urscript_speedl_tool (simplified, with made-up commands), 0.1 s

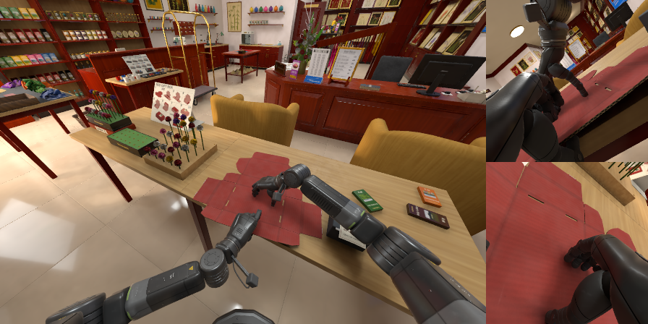R 90 583 449, 0 100 1, -80 -1 60, 74, tips 15 0 124, 21 90 126, 4 88 125, -13 91 122, -28 93 108. L 49 575 324, 37 74 57, -40 68 -61, 28, tips 16 -16 108, 16 -75 107, 6 -43 74, -10 -40 67, -21 -39 59. Base. Head 2 38. Camera 1399, 0 64 77, 100 0 0

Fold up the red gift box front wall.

right: speedl(in_tool([0.000, 0.000, 0.000, 0.00, 0.00, 0.00]), a=5)
right: rq_move(98)
right: set_thumb([0.000, 0.021, 0.000])
right: set_index([0.002, -0.017, 0.005])
right: set_middle([0.000, -0.011, 0.003])
right: set_ring([0.000, 0.000, 0.000])
right: set_little([0.000, 0.000, 0.000])
left: speedl(in_tool([-0.026, -0.107, -0.016, -0.44, 0.08, 0.03]), a=5)
left: rq_move(186)
left: set_thumb([0.000, 0.000, 0.000])
left: set_index([0.000, 0.000, 0.000])
left: set_middle([0.000, 0.000, 0.000])
left: set_ring([0.000, 0.000, 0.000])
left: set_little([0.000, 0.000, 0.000])
set_base([0.000, 0.000, 0.00])
set_head([0.00, 0.00])
